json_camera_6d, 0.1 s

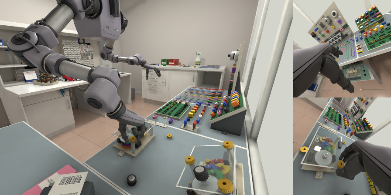R -55 156 511, 1 95 30, 82 -18 54, 29, tips 14 25 124, 22 68 125, 5 69 125, -11 40 66, -27 37 59. L 60 -187 1207, 25 94 25, -94 17 29, 96, tips 15 12 123, 26 -105 124, 5 -106 125, -16 -106 122, -40 -102 103. Base. Camera 391, -1 -95 -31
{"right": {"position": [-0.055, 0.156, 0.511], "rotation": [-0.570, -0.239, 0.786, 0.821, -0.178, 0.542], "gripper": 0.029, "thumb": [0.014, 0.025, 0.124], "index": [0.022, 0.068, 0.125], "middle": [0.005, 0.069, 0.125], "ring": [-0.011, 0.040, 0.066], "little": [-0.027, 0.037, 0.059]}, "left": {"position": [0.060, -0.187, 1.207], "rotation": [-0.228, 0.310, -0.923, -0.942, 0.169, 0.289], "gripper": 0.096, "thumb": [0.015, 0.012, 0.123], "index": [0.026, -0.105, 0.124], "middle": [0.005, -0.106, 0.125], "ring": [-0.016, -0.106, 0.122], "little": [-0.040, -0.102, 0.103]}, "base": [0.000, 0.000, 0.000]}

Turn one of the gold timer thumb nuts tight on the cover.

{"right": {"position": [-0.055, 0.155, 0.511], "rotation": [-0.869, -0.150, 0.472, 0.496, -0.277, 0.823], "gripper": 0.029, "thumb": [0.015, 0.025, 0.124], "index": [0.022, 0.069, 0.125], "middle": [0.005, 0.069, 0.125], "ring": [-0.011, 0.040, 0.066], "little": [-0.027, 0.037, 0.059]}, "left": {"position": [0.060, -0.187, 1.207], "rotation": [-0.228, 0.310, -0.923, -0.942, 0.169, 0.289], "gripper": 0.096, "thumb": [0.015, 0.012, 0.123], "index": [0.026, -0.105, 0.124], "middle": [0.005, -0.106, 0.125], "ring": [-0.016, -0.106, 0.122], "little": [-0.040, -0.102, 0.103]}, "base": [0.000, 0.000, 0.000]}
